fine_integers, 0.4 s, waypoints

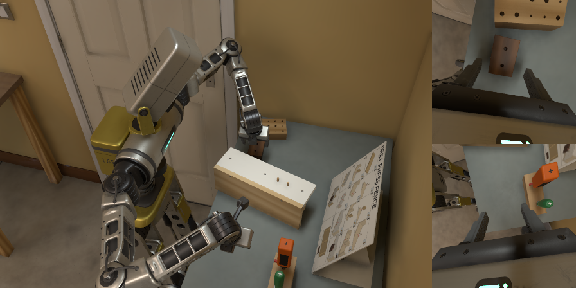R 390 -242 319, 0 42 -91, 100 0 0, 64. L 308 353 83, -2 34 -94, 100 5 0, 82. Base. Camera 598 -909 1445, -24 65 -73, 96 29 -5
39005,-24192,31853,-19846,-19752,-4363,6381,30764,35290,8281,-19724,-20818,-3535,8163,0,0,0

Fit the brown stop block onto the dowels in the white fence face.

39027,-24209,31827,-19846,-19753,-4357,6381,30639,37199,2711,-19616,-20892,-3532,8163,0,5,4
